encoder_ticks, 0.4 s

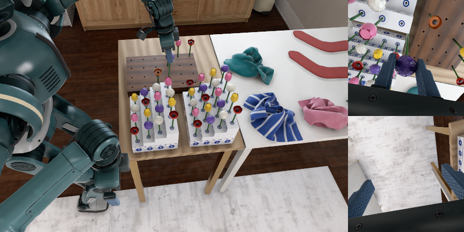R joints -7 98 26 125 -72 100 -141, 315 -363 318, 0 0 -100, 0 100 0, 110. L joints 103 31 -94 94 -86 88 -116, 505 116 281, 14 0 -99, -3 100 0, 32. Torso joints 401. Base. Camera 418 -599 945, 9 55 -83, 99 -11 3
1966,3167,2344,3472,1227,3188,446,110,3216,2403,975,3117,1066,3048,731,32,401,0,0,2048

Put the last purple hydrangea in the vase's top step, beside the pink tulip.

1967,3167,2344,3472,1227,3188,446,110,3202,2385,974,3146,1057,3035,768,23,401,0,0,2048
